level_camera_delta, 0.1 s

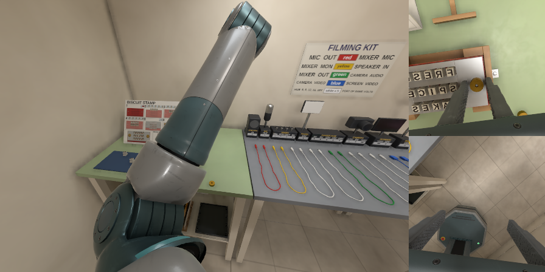R 445 275 57, 0 100 0, 50 0 -87, 128. L -58 455 594, 0 100 0, 99 0 -14, 36. Base. Head 60 31. Camera 532, 0 51 86, 100 0 0

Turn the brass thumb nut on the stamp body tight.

R500500500500500500500 L500500500500431500500 B500500500
